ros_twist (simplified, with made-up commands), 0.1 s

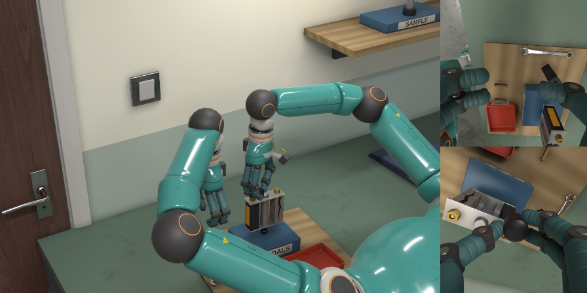R 459 45 1086, -1 1 -100, -23 97 1, 16, tips 0 -17 144, 12 15 146, -12 18 146. L 431 232 1110, 0 0 -100, 97 -26 0, 45, tips 0 32 129, 12 -30 131, -12 -30 131. Base. Camera -500 986 1962, 67 -57 -49, -65 -76 -1

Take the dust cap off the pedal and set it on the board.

right_twist: {linear: {x: -0.024, y: 0.043, z: -0.100}, angular: {x: 0.01, y: 0.05, z: -1.10}}
right_gripper: {position: 0.002}
right_thumb: {thumb_x: 0.000, thumb_y: 0.000, thumb_z: 0.000}
right_index: {index_x: 0.000, index_y: 0.000, index_z: 0.000}
right_middle: {middle_x: 0.000, middle_y: 0.000, middle_z: 0.000}
left_twist: {linear: {x: 0.000, y: 0.000, z: 0.000}, angular: {x: 0.00, y: 0.00, z: 0.00}}
left_gripper: {position: 0.045}
left_thumb: {thumb_x: 0.000, thumb_y: 0.000, thumb_z: 0.000}
left_index: {index_x: 0.000, index_y: 0.000, index_z: 0.000}
left_middle: {middle_x: 0.000, middle_y: 0.000, middle_z: 0.000}
cmd_vel: {linear: {x: 0.000, y: 0.000}, angular: {z: 0.00}}
